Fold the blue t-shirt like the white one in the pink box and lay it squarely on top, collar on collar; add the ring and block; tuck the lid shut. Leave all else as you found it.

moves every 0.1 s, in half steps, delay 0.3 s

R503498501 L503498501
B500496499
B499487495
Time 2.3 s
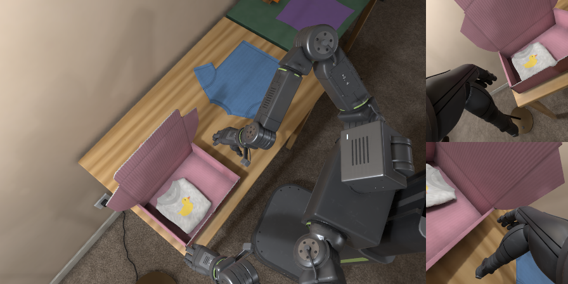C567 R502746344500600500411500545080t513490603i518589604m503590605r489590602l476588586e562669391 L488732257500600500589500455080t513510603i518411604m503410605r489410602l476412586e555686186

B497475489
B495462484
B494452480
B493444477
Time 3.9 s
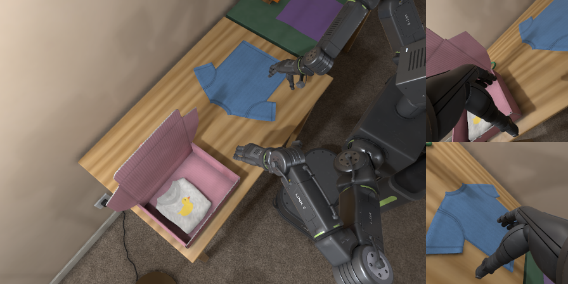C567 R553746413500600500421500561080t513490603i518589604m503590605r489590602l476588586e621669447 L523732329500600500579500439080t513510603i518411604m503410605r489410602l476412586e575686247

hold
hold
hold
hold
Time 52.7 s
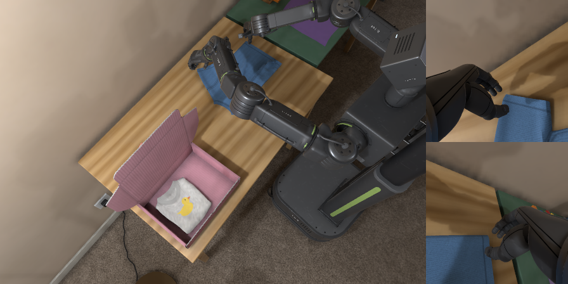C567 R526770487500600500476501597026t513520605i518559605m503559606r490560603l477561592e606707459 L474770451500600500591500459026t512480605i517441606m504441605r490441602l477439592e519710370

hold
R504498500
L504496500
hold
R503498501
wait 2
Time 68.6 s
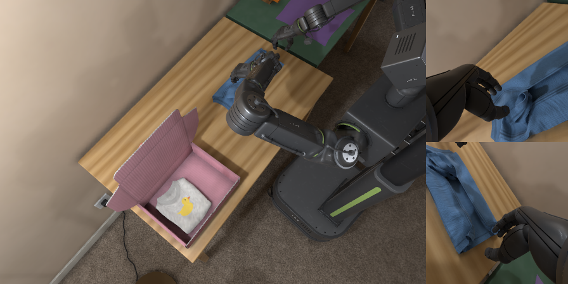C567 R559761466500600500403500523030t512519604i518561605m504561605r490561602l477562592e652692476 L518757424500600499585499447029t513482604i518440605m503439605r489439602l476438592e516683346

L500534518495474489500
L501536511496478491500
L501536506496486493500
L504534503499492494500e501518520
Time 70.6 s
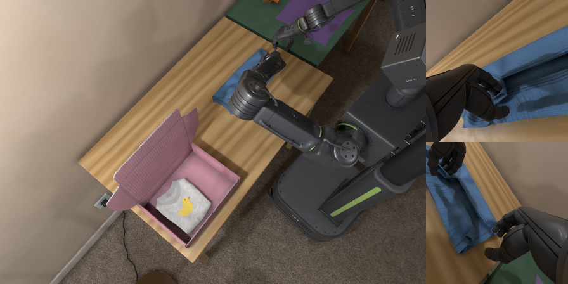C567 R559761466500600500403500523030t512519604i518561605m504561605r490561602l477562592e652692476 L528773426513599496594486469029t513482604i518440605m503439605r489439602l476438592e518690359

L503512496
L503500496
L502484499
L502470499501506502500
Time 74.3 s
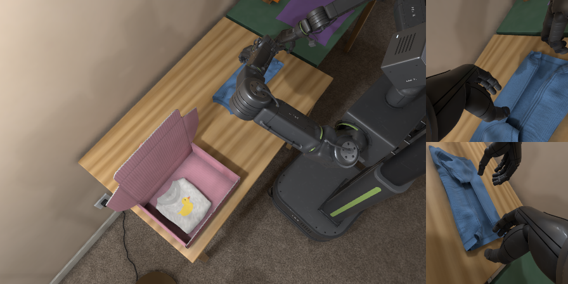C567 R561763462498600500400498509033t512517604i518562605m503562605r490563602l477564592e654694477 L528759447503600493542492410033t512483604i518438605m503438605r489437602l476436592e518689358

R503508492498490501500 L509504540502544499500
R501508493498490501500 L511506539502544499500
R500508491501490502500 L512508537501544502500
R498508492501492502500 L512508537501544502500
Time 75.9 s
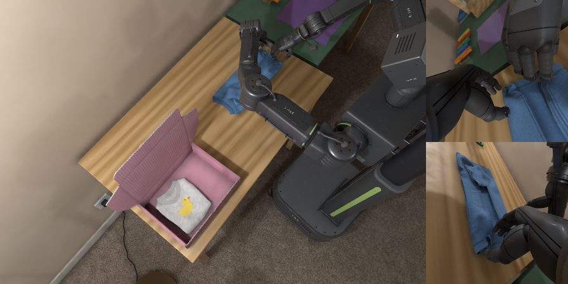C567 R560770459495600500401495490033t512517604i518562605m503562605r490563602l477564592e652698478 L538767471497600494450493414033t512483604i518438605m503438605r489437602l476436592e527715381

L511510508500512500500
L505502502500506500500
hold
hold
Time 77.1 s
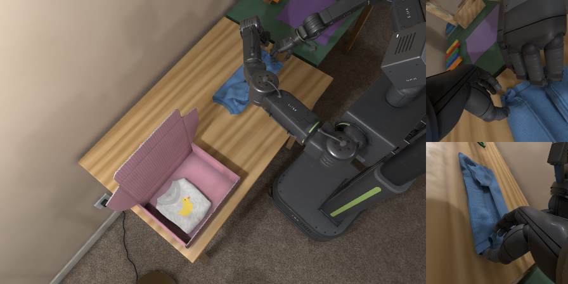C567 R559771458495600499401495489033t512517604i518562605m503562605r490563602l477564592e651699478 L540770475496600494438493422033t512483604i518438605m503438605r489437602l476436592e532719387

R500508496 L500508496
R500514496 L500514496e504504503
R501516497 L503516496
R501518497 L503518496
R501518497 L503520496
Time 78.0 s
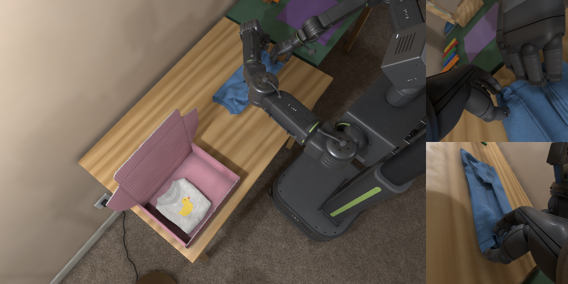C567 R559775458495600499401495489033t512517604i518562605m503562605r490563602l477564592e650702479 L540775474496600494438493422033t512483604i518438605m503438605r489437602l476436592e532721387

L503508496
R501504497500498500500
hold
hold
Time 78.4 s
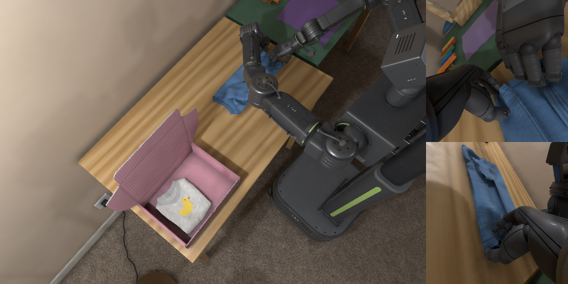C567 R559778458495600499401495489032t512517604i518562605m503562605r490563602l477564592e650703479 L540778474496600495438493422032t512483604i517438605m503438605r489437602l476436592e533722387

Rm500501501 Lm500498500
Rt501503501i500498501m500498501r500497500l500498500 L500504496t500497500i500502500m500502500r500503500l500502500
R498504496t501505500i500496500m500496500r500495500l500496500 L497504495t500495500i500504500m500504500r500506500l500505500
R495504498i500495500m500496500r500495500 L496504493m500504501
R494504496t500505500i500494500m500495500r500495500l500496500e483498497 L496504491t500495500i500504500m500504501r500506500l500505500
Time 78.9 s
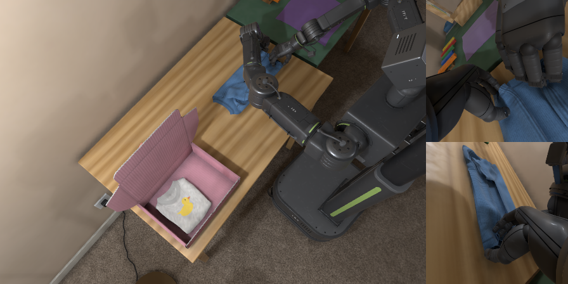C567 R559778458494600499401494488032t512517604i518562605m503562605r490563602l477564592e650703479 L541778474496600495438493421032t512484604i517438605m503438605r489437602l476436592e532723387

R492504497t500504500i500495500r500494500l500495500e483498497 L495504489t500496500i500504500m500504500r500506500l500505500
R494504496t500504500i500495500m500496501r500495500l500494500e486500498 L493504490t500496500m500505500r500506500l501506500
R494504496t500504500i500494500m500496501r500494500l501494500e487498497 L493504490t500496500i500504500m500504500r500506500l501506500
R494504496t500505500i500495500m500496501r500494500l501494500 L495504489t500496500m500504501r500506500l500506500
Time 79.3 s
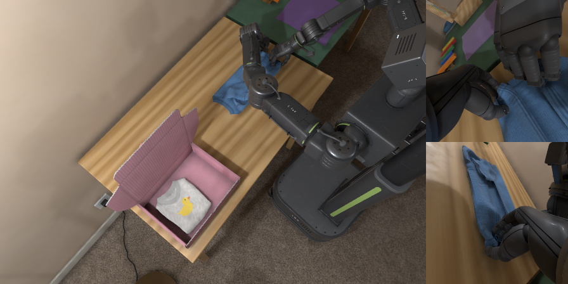C567 R558778458494600499401494488021t513523605i518556606m503556605r490555602l476558592e648703479 L540778473496600495438493422021t512478605i517443605m503444605r489445602l476443592e532722386

R492506497t500505500i500494500m500496500r500494500l500494500 L495504489t500496500i500503501m500504501r500506500l500506500
R492506497t500505500i500494500m500495500r500494500l500494500 L493504490t500496500i500503500m500504500r500506500l500506500
R494506496t500506500i500494500r500494500l500494500 L494504492t500495500i500504500m500505500r500506500l500506500
R496506497t500507499i500493499m500496500r500494500l500494499 L496504493t500495500i500505500m500505500r500506499l500506500
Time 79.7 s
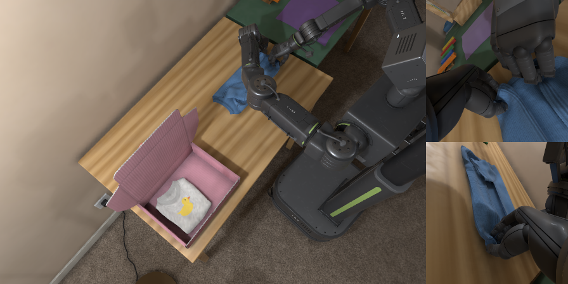C567 R557778457494600499401494488012t513526605i518551606m503552605r490549603l477551592e647702478 L539778472496600495438493422013t512474604i517447605m503449605r489452603l477449592e530723385

Rt500509499i500493499m500496500r500494499l500494499 Lt500494500m500505500r500505499l500506500
Rt500509499m500496501l500495500 Lt500493500i500506500m500506500
Rt499504499i500498499m500496500 Lt501495499i500507499m500506499
Rt500508498i500496499m500499500r500499500 Lt501497499i500503499m500507499
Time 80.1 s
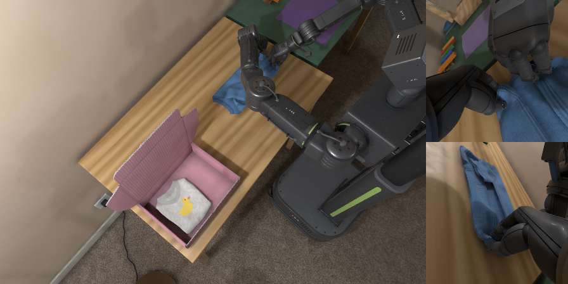C567 R556778457494600499401494488004t513529606i518545606m503547605r489542603l477544592e646702478 L538778471496600495438493422007t512471605i517450606m503453606r489459602l476457592e529722384

Rt500513496i499494498m500498499 Lt501490497i500505498m500504498
Rt501518495i499492497m500497499 Lt501484496i500507498m501504498
Rt501519494i499491497 Lt502480494i500509497m501504497
Rm501496499
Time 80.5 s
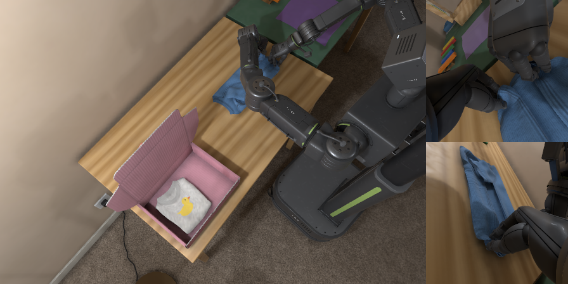C567 R556778457494600499401494488002t513529606i518543606m503545605r489539602l476540592e645702478 L538777471496600495438493422005t512472606i517452606m503457607r489461602l477460592e529722384

Li499509497
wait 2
R499498498499502498500 L498498496
R498490496 L497490495
R496480493501502497500 L496480493
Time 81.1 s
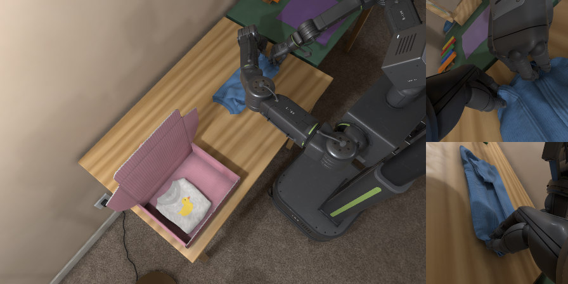C567 R556778457494600500401494488001t513530606i518543606m504545605r489539602l477540592e645702478 L538777471496600494438493422003t512470606i518453606m503455606r489461602l477460592e529722384

R496472491501504497500 L496470491
R494466487501504497500 L494464487
R494464487501506497500 L493464486
R491466487501506497500 L491466487e491476491
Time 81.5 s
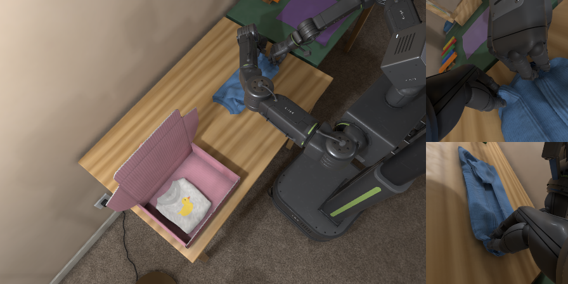C567 R555774457496600499401496490000t513531606i518543606m504545606r489538602l477540592e645700478 L537774470496600494438493422002t512469606i517453606m503455607r489461602l477460592e528721383

R491468487501506497500 L491468487
R491472487501506497500 L491472487
R492478488 L492478488
R496486491 L496486491
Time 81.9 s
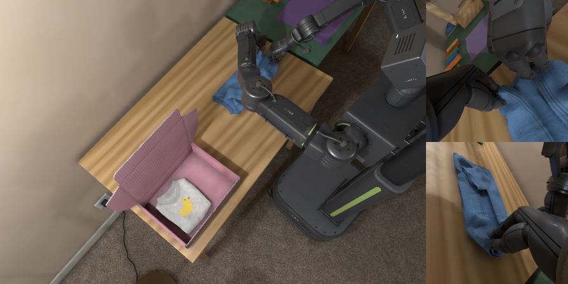C567 R553768455498600500400498493000t513531606i518543606m504545606r489538602l477540592e644697477 L536768468496600494438493422002t512469606i518453606m503455607r489461602l477460592e526716380

hold
L501498497
hold
hold
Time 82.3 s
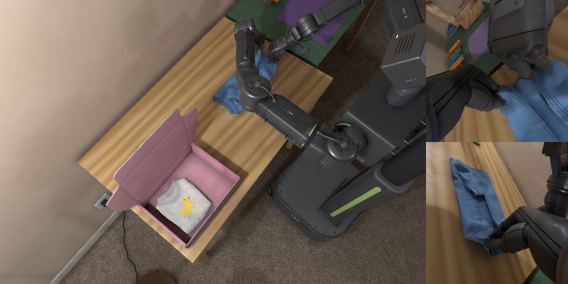C567 R552766454498600500400498495000t513531606i518543606m504545606r489538602l477540592e643695476 L535766467496600494438493422002t512469606i517453606m503455607r489461602l477460592e525715379

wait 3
R496490493500502500500 L496488493
R491478487500506500500 L491478487
R486468480499508498500 L488468481
R484466477499508498500 L486464476
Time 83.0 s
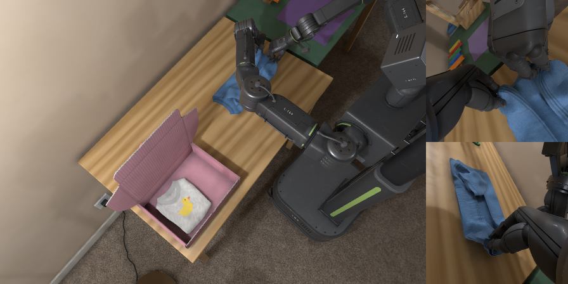C567 R552766454498600500400498495000t513531606i518543606m504545606r489538602l477540592e643695476 L535766467496600494438493422002t512469606i518453606m503455607r489461602l477460592e525715379

R480464474501508497500 L480462474
R479464470502510499500t501518494 L479462470
R474464466500514500500 L474464466
R472464462500516500500e461470475 L472464462
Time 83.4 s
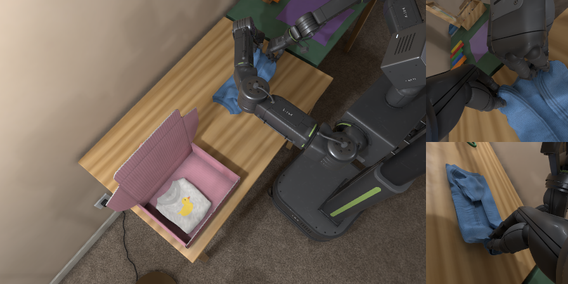C567 R549760450499600500400499500000t513531606i518543606m504545606r489538602l477540592e640691474 L532760464496600495438493422002t512469606i517453606m503455607r489461602l477460592e522712375

R468464458500518500500 L468466458
R463466453500520500500 L464466455
R461468448500522500500 L460468451
R460472446500524500500 L459472449e481484458
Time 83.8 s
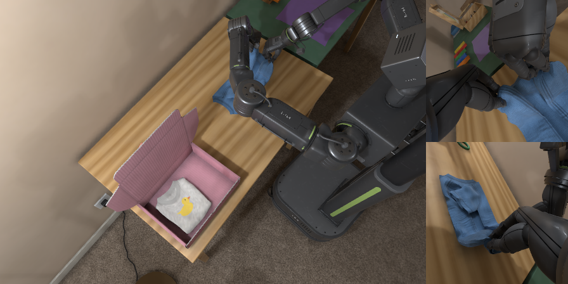C567 R544754444500600500400500509000t513531606i518543606m504545606r489538602l477540592e634686470 L527753457496600495438493422002t512469606i517453606m503455607r489461602l477460592e518709369

R459480444500524500500 L458480447
R458490447501524502500 L460490446498498501500
R458500447501522502500 L459500449
R459508449501522502500 L459508449496496502500
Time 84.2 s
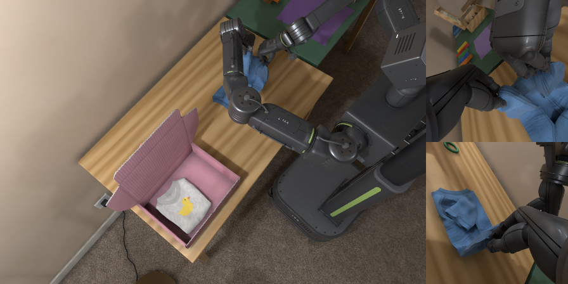C567 R538749436500600500402500522000t513531606i518543606m504545606r489538602l477540592e624682463 L520749450496600495438493422002t512469606i517453606m503455607r489461602l477460592e514706361

R462516450500520500500 L462516452496496502500
R463520453500520500500e442508451 L465520453496496504500
R468522458500518500500e447510453 L468522458497496504500
R472524462501514502500 L472524462496496502500
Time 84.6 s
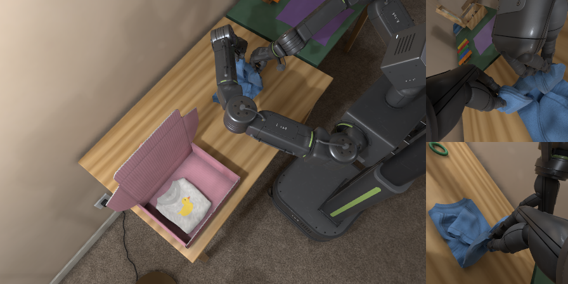C567 R529750425500600500407500537000t513531606i518543606m504545606r489538602l477540592e612681454 L511750439495600493440492420002t512469606i517453606m503455607r489461602l477460592e511707353

R478526469501512502500e461530475 L476526470496496502500
R479528472501510502500e464544487 L480526474496496502500
R484526477498508501500e469552495 L485526479498496501500
R487524482498506501500e475550499 L489524483498496501500
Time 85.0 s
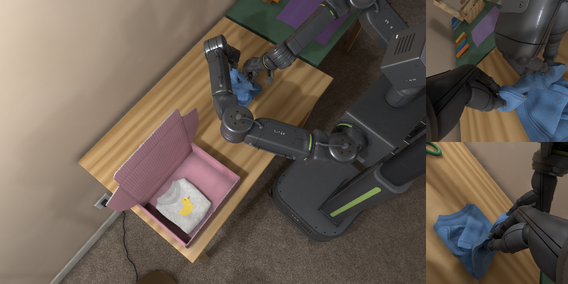C567 R523754418500600501411500546000t513531606i518543606m504545606r489538602l477540592e604684447 L505754432494599491442489419002t512469606i517453606m503455607r489461602l477460592e509709347

R494516487e485536501 L494516487
R499506494501502502500
hold
hold
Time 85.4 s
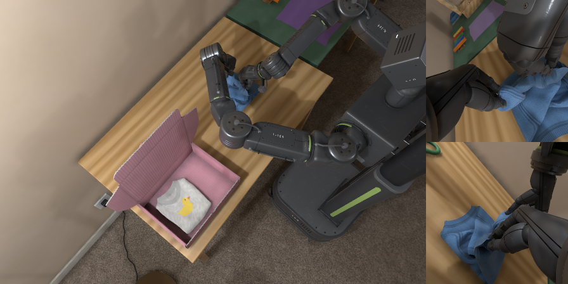C567 R520759415500600500413500550000t512531606i518543606m504545606r489538602l477540592e599692446 L502759429494599490444488418002t512469606i517453606m503455607r489461602l477460592e509711344

L503498501
hold
hold
R504500503 L504498503
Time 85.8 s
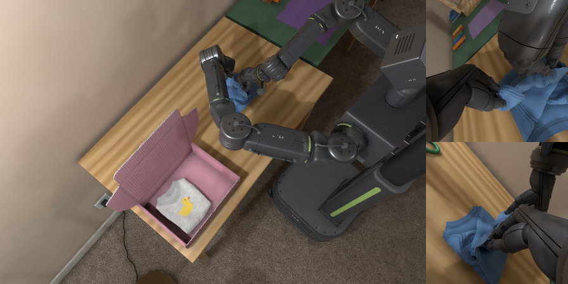C567 R520759414500600500413500550000t512531606i518543606m504545606r489538602l477540592e599692446 L502759429494599490444488418002t512469606i517453606m503455607r489461602l477460592e508711344

hold
L505498502
hold
hold
hold
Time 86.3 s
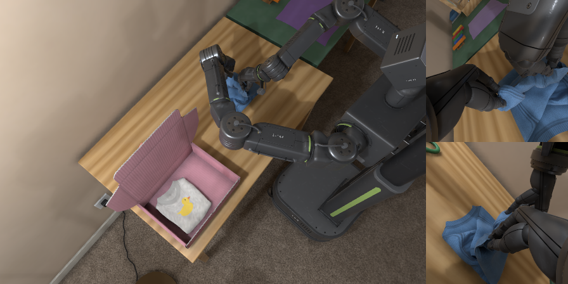C567 R520759415500600500413500550000t512531606i518543606m504545606r489538602l477540592e599692446 L503759429494599490444488418002t512469606i517453606m503455607r489461602l477460592e509711344

R500502496500502500500 L498504496
R496508491500504500500e488522495 L496508491
R490514485500506500500e483534493 L491514487502500499500
R487518482500506500500e479540490 L489518483
R486520480500508500500e477542485 L487520482
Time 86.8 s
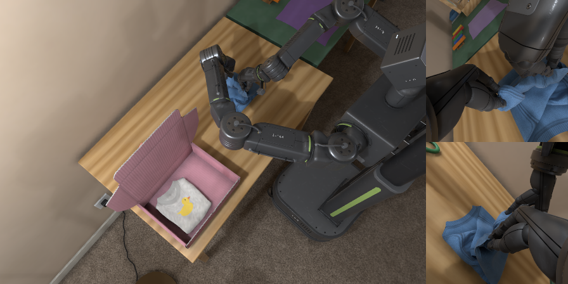C567 R519760414500600500414500551000t512531606i518543606m504545606r489538602l477540592e598693446 L502760428494599490444488418002t512469606i517453606m503455607r489461602l477460592e508712344

R488524479500508500500e477550485 L486524480502500499500
R488526479500508500500e479554486 L487526482
R488528481500510500500e481554485 L488526481
R489526483499510503500e483546484 L489526483502500499500
